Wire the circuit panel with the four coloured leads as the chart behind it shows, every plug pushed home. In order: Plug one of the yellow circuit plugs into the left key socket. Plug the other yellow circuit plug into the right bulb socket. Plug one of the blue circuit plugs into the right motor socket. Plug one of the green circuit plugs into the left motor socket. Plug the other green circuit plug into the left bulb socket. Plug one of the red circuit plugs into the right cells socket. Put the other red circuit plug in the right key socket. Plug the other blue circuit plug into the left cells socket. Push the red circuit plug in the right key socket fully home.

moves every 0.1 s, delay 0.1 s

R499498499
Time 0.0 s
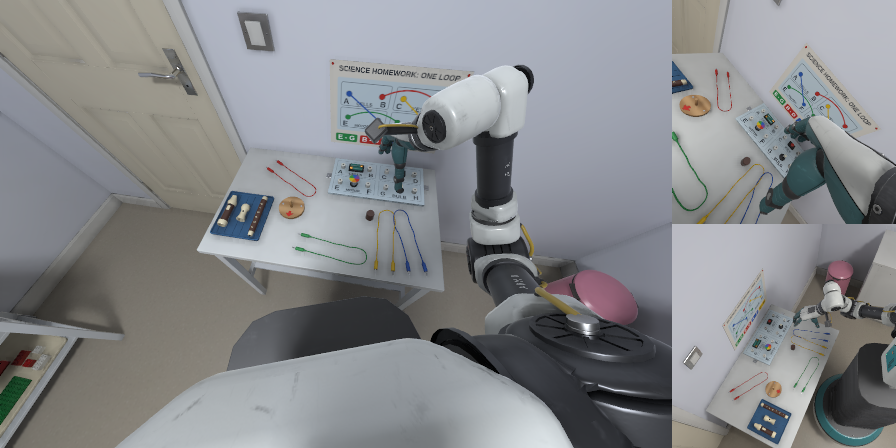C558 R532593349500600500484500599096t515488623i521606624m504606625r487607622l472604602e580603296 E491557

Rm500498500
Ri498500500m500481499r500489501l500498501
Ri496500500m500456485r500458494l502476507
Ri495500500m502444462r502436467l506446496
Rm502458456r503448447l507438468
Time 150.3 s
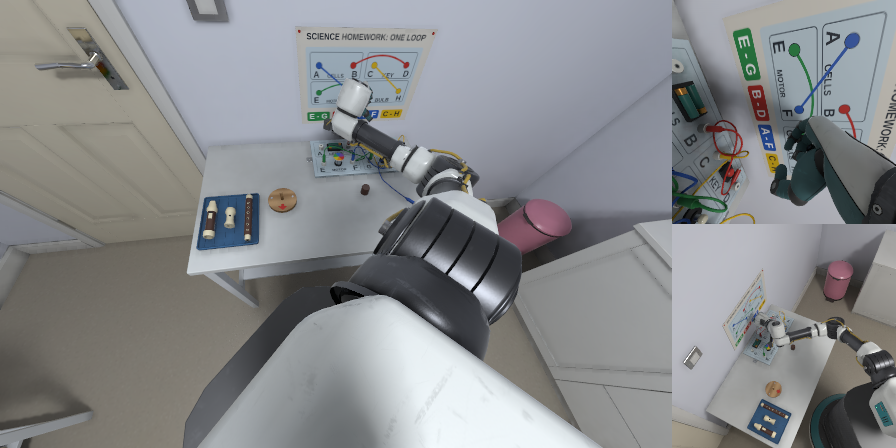C559 R535615432561572532463491592012t517527607i517567608m507543574r490540566l479539560e565588333 E448557

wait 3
R505497499496498496500t500497500i500503500
R510497499491496492500
R516495499485493487500
R519495498480490484500
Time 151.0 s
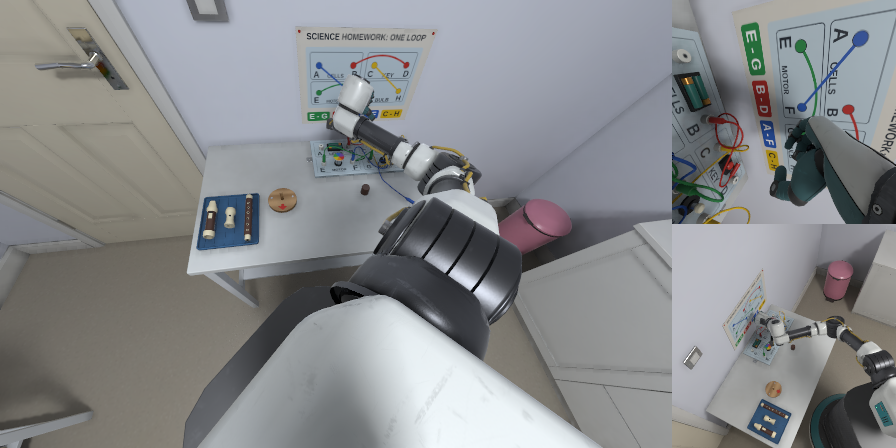C559 R538615432566570527458504591016t517525607i517569608m507543574r490540566l479539560e566585334 E448557

R521493497478488483500
R519493496478486485500
R518492495478484486500
R516491495478483488500
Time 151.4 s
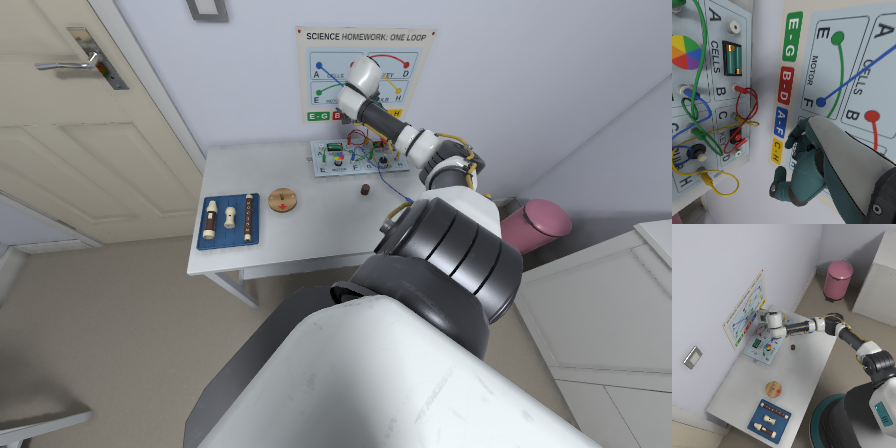C559 R546613431576561521448539576017t517525607i517569608m507543574r490540566l479539560e566580337 E448557

R514490494478481489500
R512491493478480491500
R509494489478481492500
R506499484476483494500
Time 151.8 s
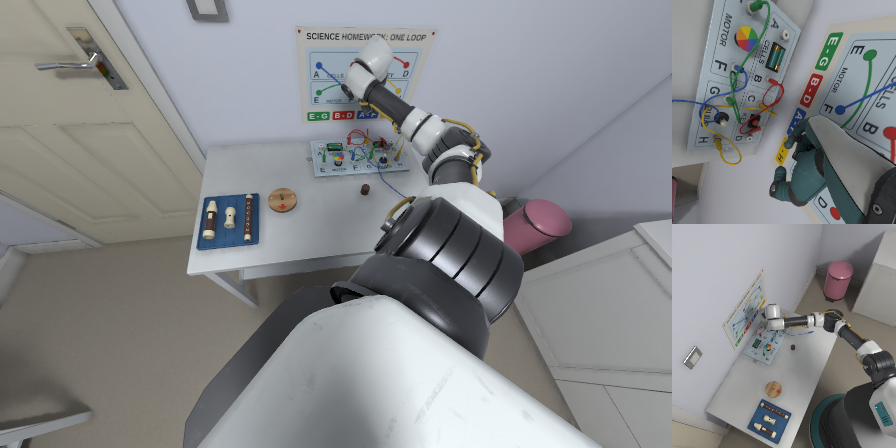C559 R551610429578558523439565546017t517525607i517569608m507543574r490540566l479539560e565575340 E448557

R503506477475484495500
R502512472474485496500
R503516469474485497500
R505519468473485499500
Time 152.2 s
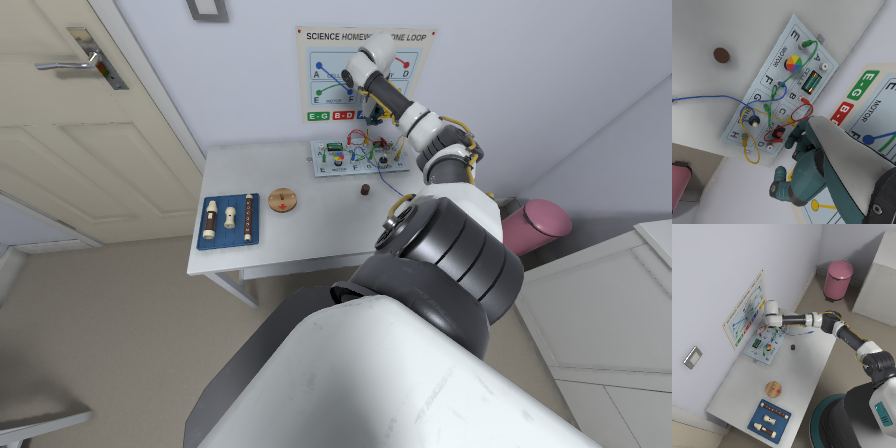C559 R552615420577561519437577508017t517525607i517569608m507543574r490540566l479539560e562577340 E448557

R508521468473485501500
R510522469473485503500
R513522469474485505500
R516523468474485507500
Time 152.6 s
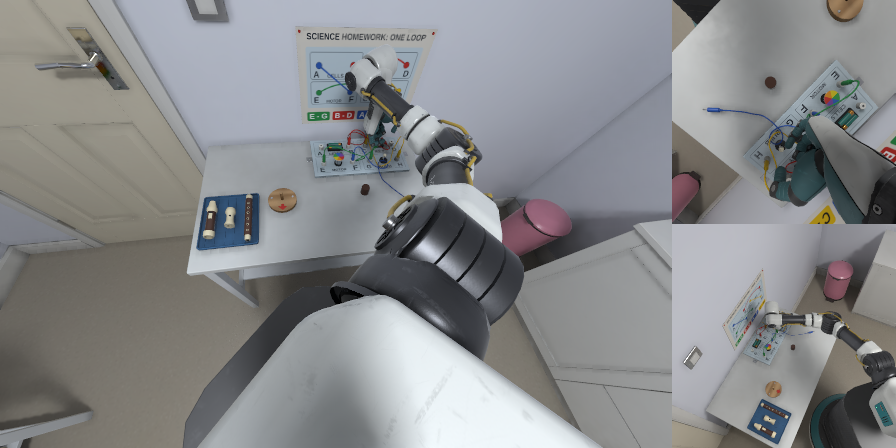C559 R555624408572569512438571467017t517525607i517569608m507543574r490540566l479539560e563577340 E448557

R520522467475486509500
R522522465476486511500
R525521463477486513500
R526522461478487515500
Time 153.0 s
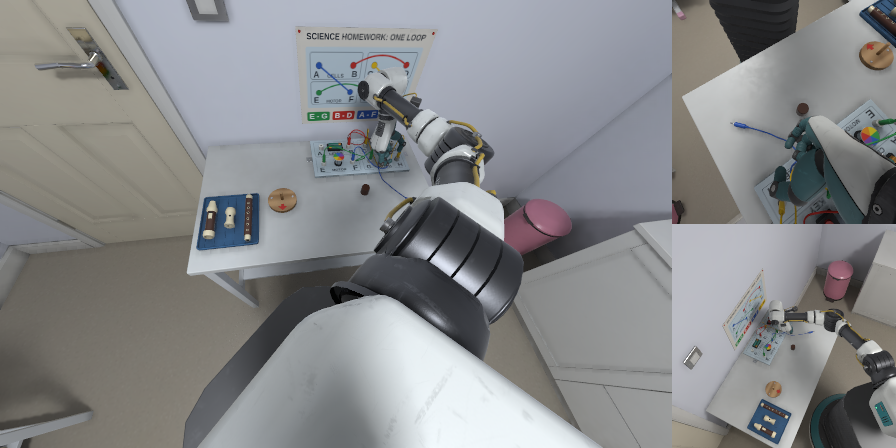C559 R562634395560580501439546435017t517525607i517569608m507543574r490540566l479539560e568574338 E448557

R528523458478488518500
R529524456480489519500
R527524459483490519500
R522524464487493517500
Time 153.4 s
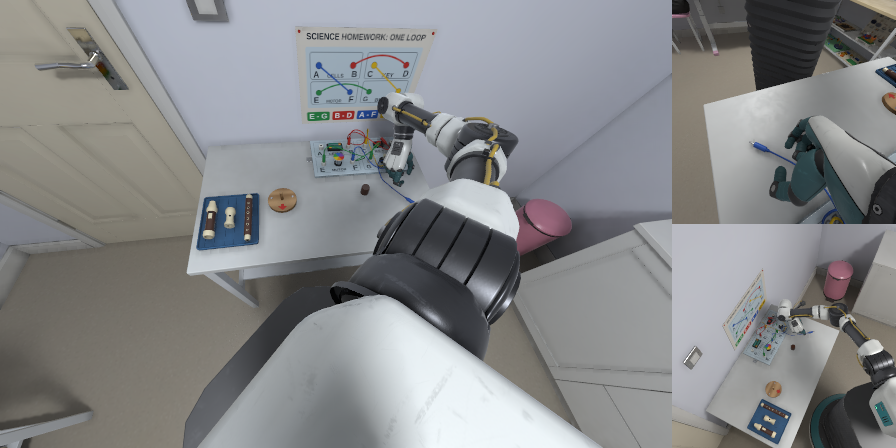C559 R572645379541590486444513418017t517525607i517569608m507543574r490540566l479539560e574569336 E448557

R514522474491496511500
R508518483495498505500
R502510491498499502500
R501503495
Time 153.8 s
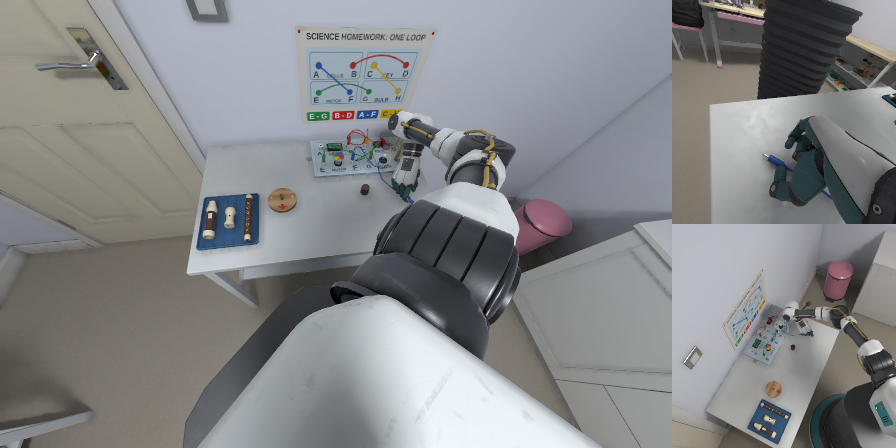C559 R576653372532593479446499416017t517525607i517569608m507543574r490540566l479539560e574575333 E448557

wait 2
R499497498
R499498498500502500500
R499501499500506500500
R500504499500510500500
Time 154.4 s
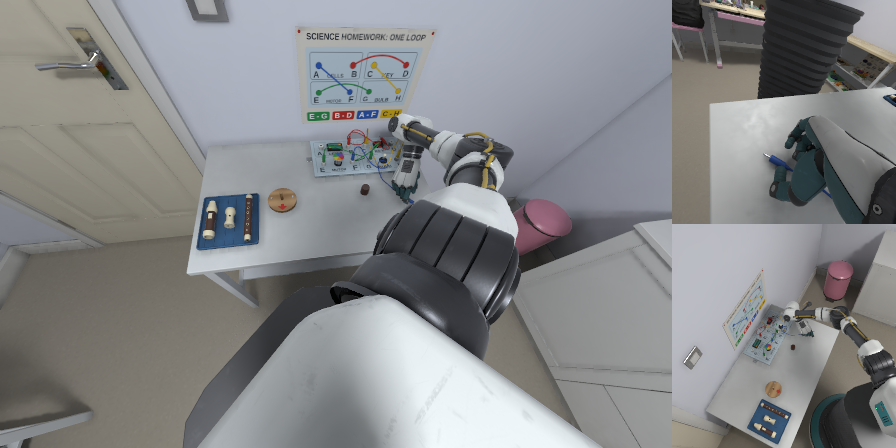C559 R576653372531593479445499416017t517525607i517569608m507543574r490540566l479539560e574576334 E448557

R500507499501510500500
R500508499501508500500
R500508498
R499506497
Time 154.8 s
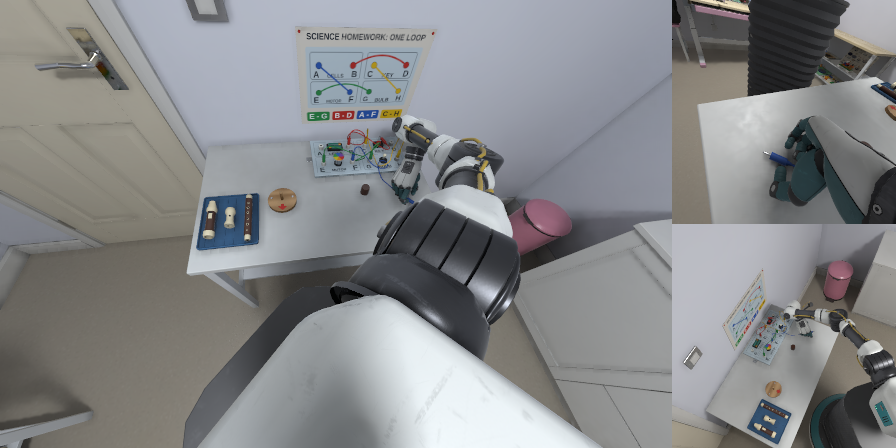C559 R576657373528593476435500424017t517525607i517569608m507543574r490540566l479539560e570581334 E448557

R499504497
hold
hold
hold
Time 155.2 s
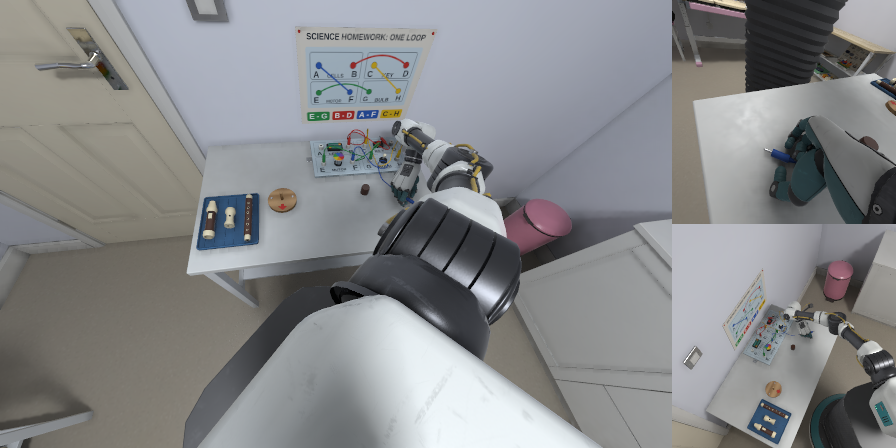C559 R576659373528593476435500424017t517525607i517569608m507543574r490540566l479539560e569582334 E448557

hold
hold
R499497497
R499497496
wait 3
